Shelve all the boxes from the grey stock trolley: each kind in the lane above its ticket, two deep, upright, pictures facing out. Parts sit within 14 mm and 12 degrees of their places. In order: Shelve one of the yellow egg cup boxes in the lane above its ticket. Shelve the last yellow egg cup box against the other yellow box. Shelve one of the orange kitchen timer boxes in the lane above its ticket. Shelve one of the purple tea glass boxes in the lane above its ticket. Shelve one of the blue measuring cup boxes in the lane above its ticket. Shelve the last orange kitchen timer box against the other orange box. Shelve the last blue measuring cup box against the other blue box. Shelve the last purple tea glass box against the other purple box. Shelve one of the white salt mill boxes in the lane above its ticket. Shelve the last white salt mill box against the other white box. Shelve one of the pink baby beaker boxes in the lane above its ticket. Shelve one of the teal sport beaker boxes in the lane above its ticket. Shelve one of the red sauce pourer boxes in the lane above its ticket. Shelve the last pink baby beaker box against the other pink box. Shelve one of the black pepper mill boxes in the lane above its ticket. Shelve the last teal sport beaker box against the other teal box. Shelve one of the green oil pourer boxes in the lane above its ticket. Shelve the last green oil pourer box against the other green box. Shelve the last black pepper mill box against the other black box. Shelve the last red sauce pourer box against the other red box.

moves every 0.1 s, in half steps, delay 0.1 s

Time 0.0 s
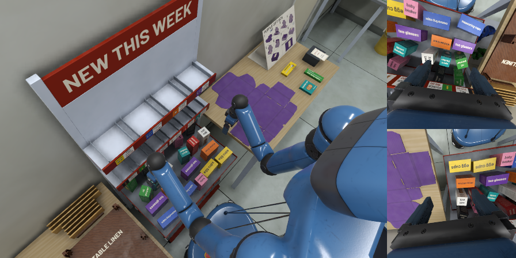C561 R569789414500600500438500422094e605755347 L478789338500600500437500422094e525749276

hold
R495500491 L503500494502502502500
R486500480502498504500 L506500484504504502500
R468502462507490515500 L507502471513510509500
R448502440513478527485 L510504459524520519485
R437500427516470538500 L513502453534528524500
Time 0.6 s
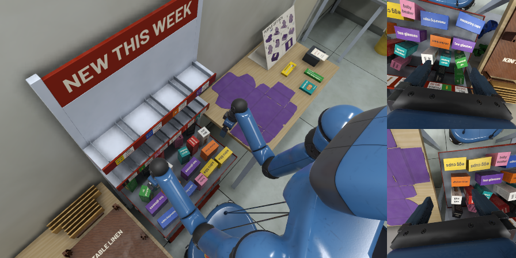C561 R564790409492600503442498418087e607756343 L479790334495600507433502426087e528752271

R433498425519468546500 L513500453539532528500
R431498425521466550500 L515498455541534530500
R431498425521464550500 L514498457541534530500
R433498429519468546500 L514498459537530528500
R437498431516472540500 L514498461532526523500
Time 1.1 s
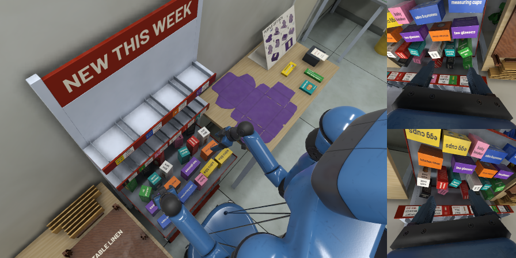C561 R545790387449585512473497404079e622756321 L483790321478585547412504452079e551756243

R451500445511480527500 L511498467522520516500
R468500462507490515500 L509500475513510509500
R482500480 L504500484506504505500
hold
L500502500
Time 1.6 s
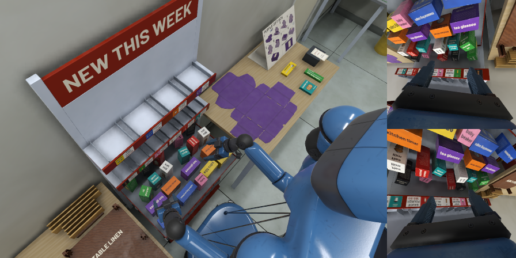C561 R536789376434574511485500401079e631753315 L486789314476574562407500464079e566753234

hold
hold
hold
B501499499
B504490494
B510477486
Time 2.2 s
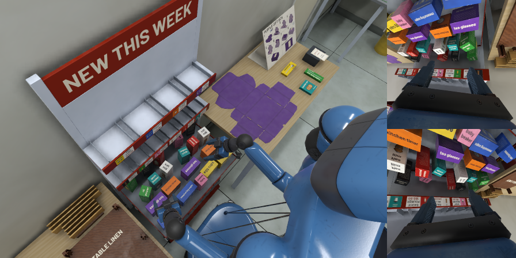C561 R536789377434574510485500401079e631753315 L486789314476574562407500464079e567753235

B513469482
B512473484
B507485491
hold
hold
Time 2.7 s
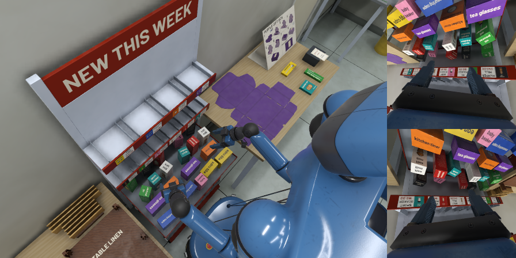C561 R545790395434574513480499402079e637753326 L492790335479575563405499469079e568753249

hold
L497498490
hold
hold
hold
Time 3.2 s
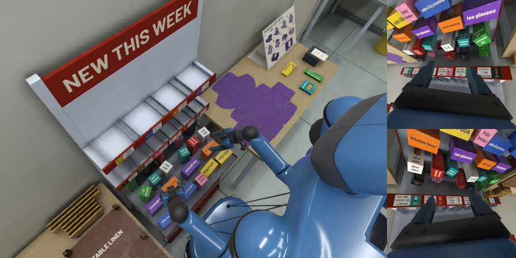C561 R544789390435574514480501402079e636753325 L490789330479574564405501468079e568753248

hold
hold
hold
hold
hold
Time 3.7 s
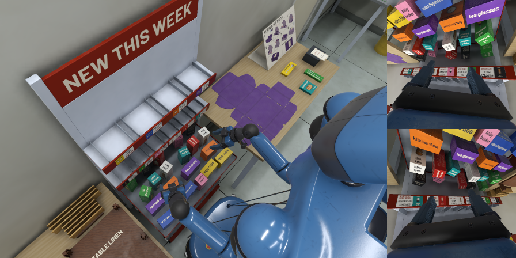C561 R544789392435574514480500402079e636753325 L491789332479574563405500469079e568753249

hold
hold
hold
hold
hold
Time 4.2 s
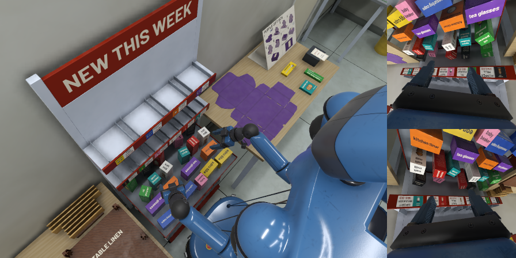C561 R544790392434574514480500402079e636753325 L491789333479575563405500469079e568753249

hold
R508514505496504500500
R517530508490512497500
R527548509473530491500
R533560509455550485494
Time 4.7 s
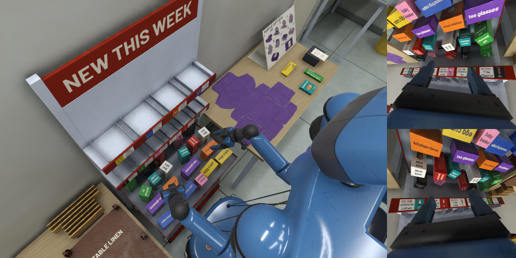C561 R546793393436575514476497403079e636753325 L491789332479574563405500469079e568753248

R535562510448560483500
R533558507446564482500
R532556505444566482500
R532552505444564482500
R532550505444564482500
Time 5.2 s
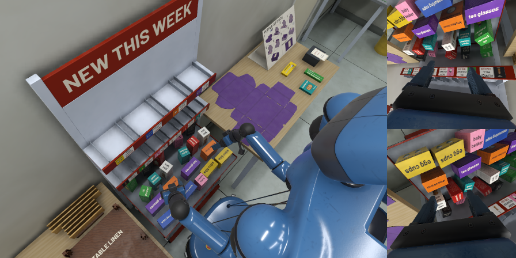C561 R555809395454589504427464442073e631755329 L491789332479574563405500469079e568753248

R530548503444564480500
R528548501444564480500
R526548503444564482500
R526550503446564482500
R528552505446564482500
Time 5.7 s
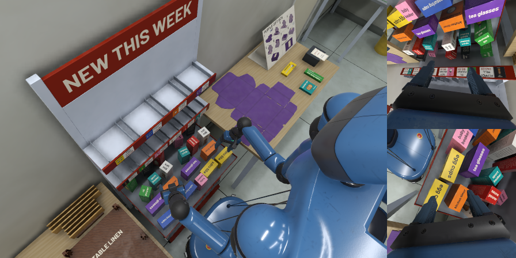C561 R563823396465591478407468517073e622757340 L491789332479574563405500469079e568753248

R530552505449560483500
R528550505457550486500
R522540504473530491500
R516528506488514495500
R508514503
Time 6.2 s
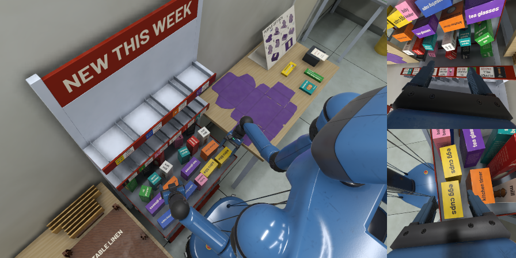C561 R570837397461582458426499567073e617756352 L491789332479574563405500469079e568753248

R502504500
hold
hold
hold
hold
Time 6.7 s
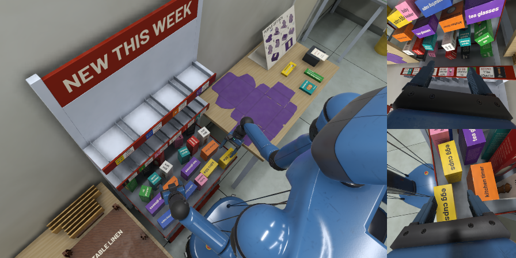C561 R571839397461582458427500568073e617756353 L491789332479574563405500469079e568753248

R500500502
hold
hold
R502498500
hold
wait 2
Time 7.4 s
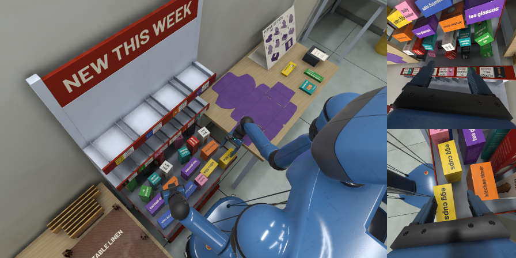C561 R572839398461582458427500568073e617756354 L491789332479574563405500469079e568753248

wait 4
R515504495
R531508491500502500500
R531518487
R522530486500502500500
R505542486
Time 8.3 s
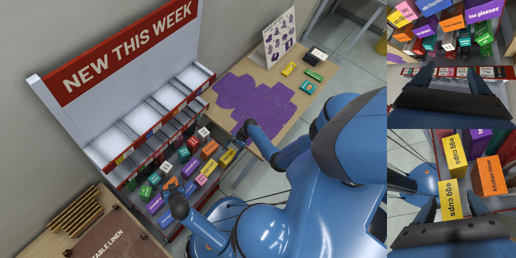C561 R577842396460582459428500569073e618756352 L491789332479574563405500469079e568753248

R493548487
R489544489
R491532493
R494522495
R496514498500500500484
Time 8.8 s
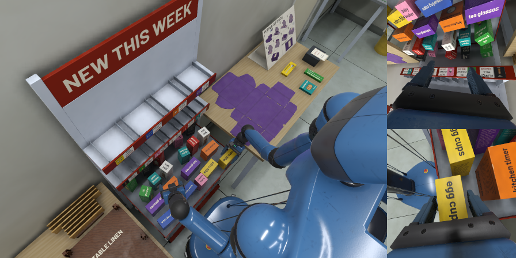C561 R575853393460582458428500569073e617756356 L491789332479574563405500469079e568753248

R498506498
R500502498
hold
hold
hold
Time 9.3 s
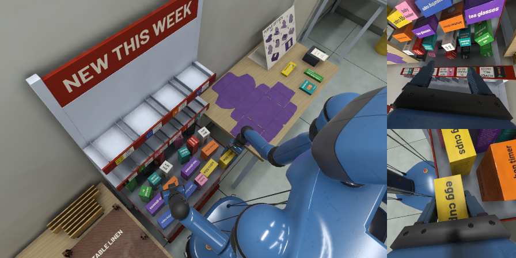C561 R575854392460582459428500569060e616755358 L491789332479574563405500469079e568753248

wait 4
R500498500
R500488500
R498474500
R496452498
R492428497
R479408492500500502500
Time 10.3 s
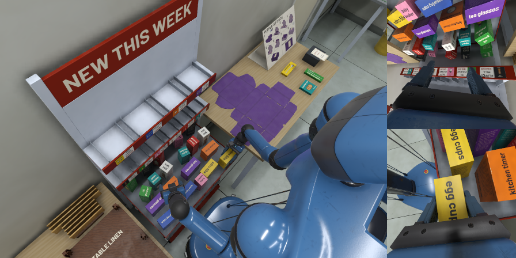C561 R575849392460582459428500570059e617756353 L491789332479574563405500469079e568753248

R467394487502500502500
R458390480
R450392477500498502500
R446396474500498504500
R445398470
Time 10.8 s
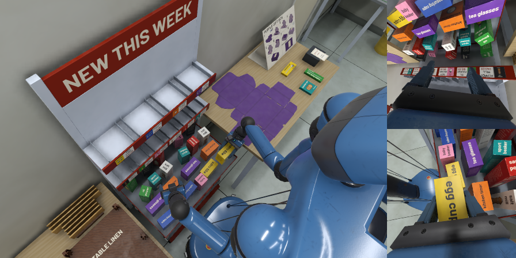C561 R566821388460582460428499569059e621757340 L491789332479574563405500469079e568753248

R441400466502500504500
R439404464
R438406461
R436408459502498504500
R434410457
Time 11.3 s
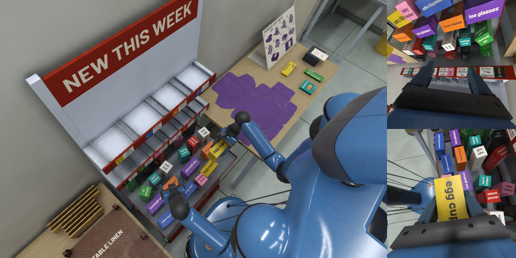C561 R549793379458582461428496569059e623757340 L491789332479574563405500469079e568753248

R432412455
R428416452502500504500
R427418450
R427420448502498504500
R425422448502498504500
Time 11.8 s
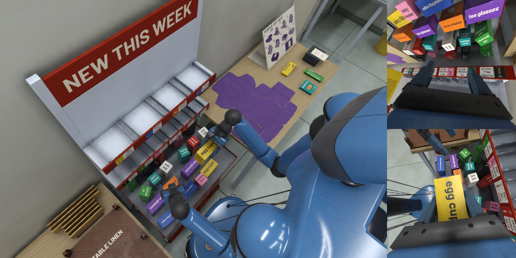C561 R531770365457582462427493568059e615756346 L491789332479574563405500468079e568753248

R421424448502498504500
R419426449502500504500
R417430449502500504500
R415432451502498504500
R412432457502498504500
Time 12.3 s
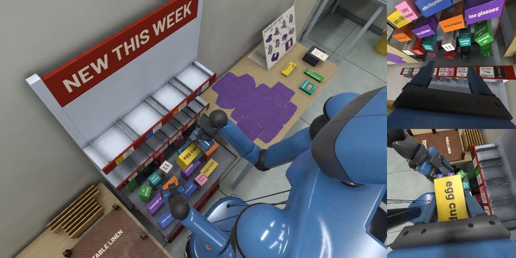C561 R509749351455581464427489567059e594752352 L491789332479574563405500468079e568753248

R409432463504500504500
R407432466
R404434472502498502500
R403436482502498504500
R401434488502500504500
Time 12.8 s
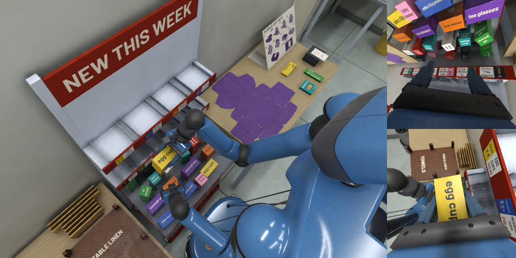C561 R483731340453581465426486566059e567739352 L491789332479574563405500468079e568753248

R400434494504500504500
R402436496
R409440501
R419446504
R443462504
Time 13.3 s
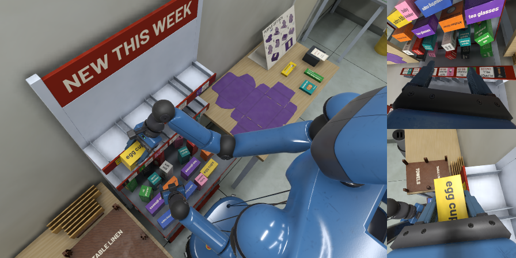C561 R456714338452581466426484565059e546717351 L491789332479574563405500468079e568753248

R468478503
R485488505
hold
R502498502
hold
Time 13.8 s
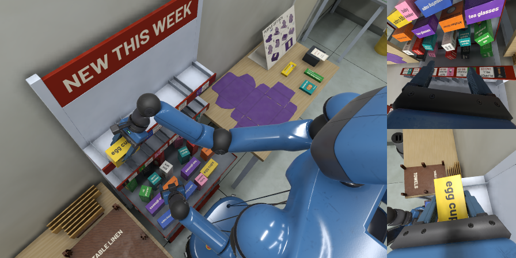C561 R447708338452581466426483566059e540707351 L491789332479574563405500469079e568753248

R498500502
R489500509
R478500520
R464500535
R451500547
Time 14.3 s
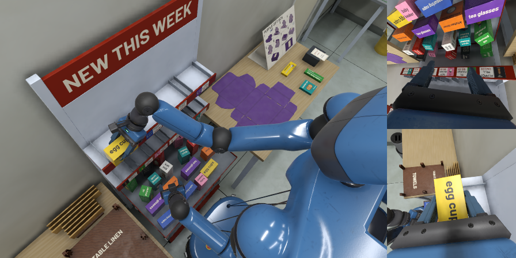C561 R444709340451581466426483565059e539705352 L491789332479574563405500469079e568753248

R449500549
R453502545
R462502536
R471504527502500502500
R482512518
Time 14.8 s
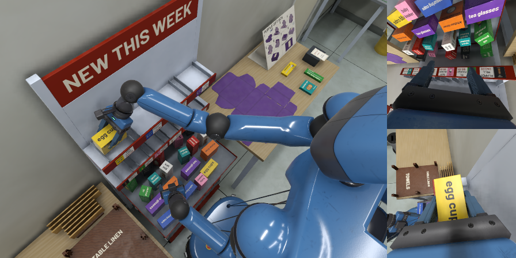C561 R431710352452581466426484565059e534689358 L491790332479574563405500468079e568753248

R491520511
R495520506
R498518502
R500514500
R502508498500500500515
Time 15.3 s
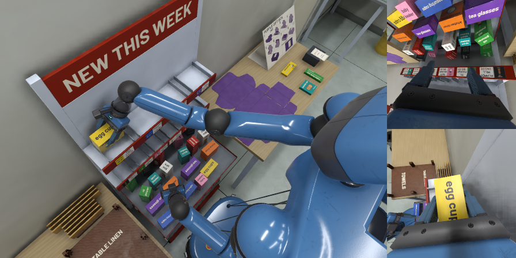C561 R428715355451581467426482565059e533686360 L491789332479574563405500469079e568753248

R502502498
hold
R500500500
hold
hold
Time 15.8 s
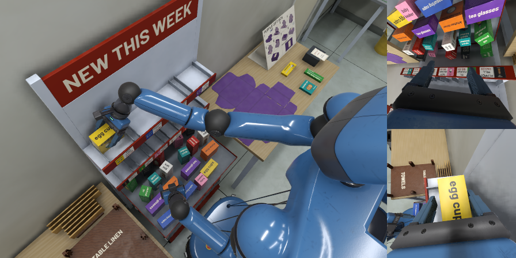C561 R428716355451581467426482565074e533687360 L491789332479574563405500469079e568753248

hold
hold
hold
hold
R502498498
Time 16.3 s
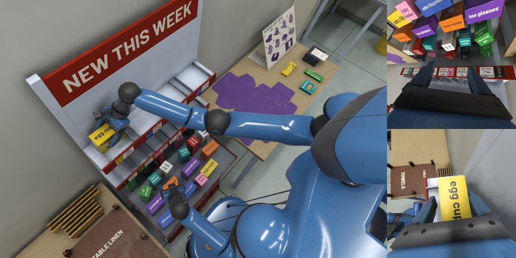C561 R428716355451581467426482565074e533687360 L491789332479574563405500469079e568753248

R506486501
R512472503
R517456508
R523446508
R531442507
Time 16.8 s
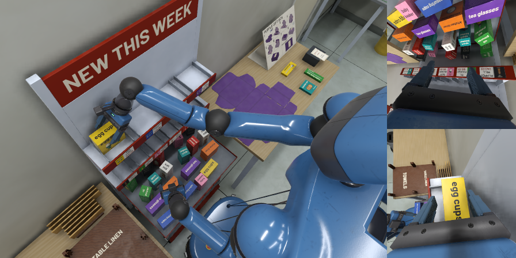C561 R431709356451581467426482565074e534688360 L491789332479574563405500469079e568753248

R540448506
R554470502
R571500495
R587530491
R596550490
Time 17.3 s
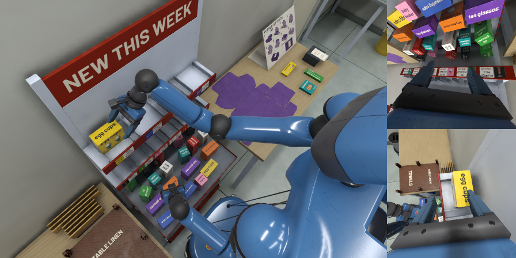C561 R446701356451580467427482565074e537698361 L491789332479574563405500469079e568753248

R595568492
R591580491
R587588495498500498500
R581594498496498496500
R576600500
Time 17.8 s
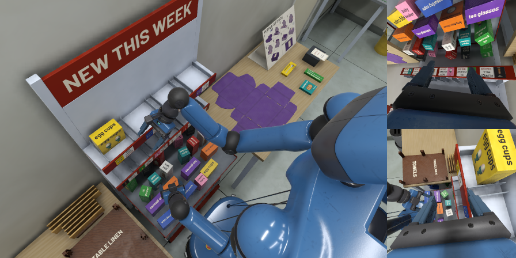C561 R471722354451580466427483566074e555727360 L491789332479574563405500469079e568753248

R572602501498498496500
R570602505496500496500
R566602507496500496500
R561604508496498496500
R559606510496498496500
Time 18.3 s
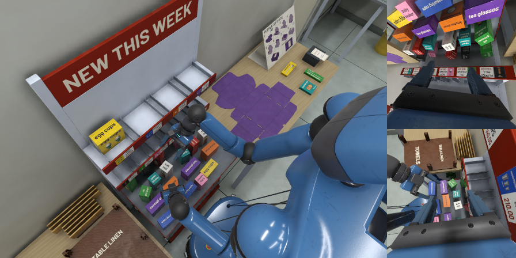C561 R491750356454581464425487565074e579745356 L491789332479574563405500469079e568753248

R557606512496498496500
R557606516496498496500
R556608518498498496500
R554608520498500496500
R554606522496500496500
